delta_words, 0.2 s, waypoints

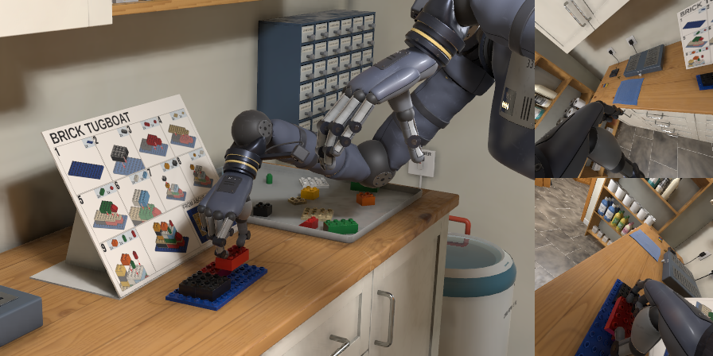R -49 534 1434, 0 100 0, -41 0 -91, 30, tips 16 16 108, 16 78 109, 6 45 63, -10 42 56, -22 42 51. L 132 261 1056, 0 100 0, 98 0 20, 96, tips 15 12 123, 21 -106 124, 4 -106 125, -13 -107 122, -28 -104 102. Camera 589, 1 27 96, 100 -2 0

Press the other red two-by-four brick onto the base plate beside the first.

R right 1 away 1 tipaway 0 close 16t501511498i502489497m500499500r500500500l501499500 L right 0
